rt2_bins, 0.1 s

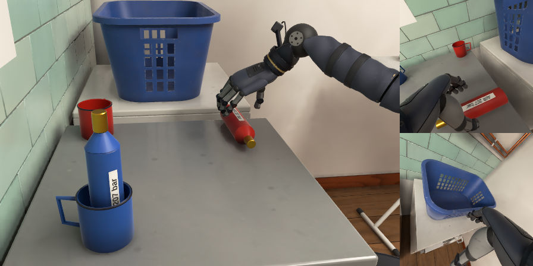R 555 39 382, 0 0 -100, 100 0 0, 96, tips 15 -12 123, 21 106 124, 4 106 125, -13 107 122, -28 104 102. L 423 315 86, 27 -25 -93, -68 -73 0, 74, tips 15 -2 124, 21 -91 125, 4 -92 125, -13 -92 121, -28 -93 108. Camera -52 1119 413, 55 -73 -40, -80 -60 1

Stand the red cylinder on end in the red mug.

0 128 128 128 128 128 128 0 128 128 128 128 128 128 128 128 128 128 128 128 128 128 128 128 129 119 128 128 128 60 128 128 128 128 128 128 128 128 128 128 128 128 128 128 128
